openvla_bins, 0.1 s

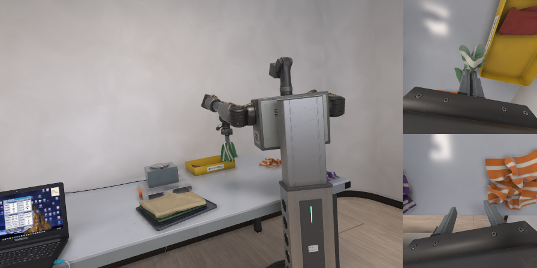R 661 145 1824, 11 99 12, -56 -4 83, 62. L 210 76 1861, 11 99 12, -35 -7 93, 4. Base. Camera 545, -11 -99 -12

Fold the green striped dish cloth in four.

128 128 128 128 128 128 143 128 128 128 128 128 128 0 128 128 128
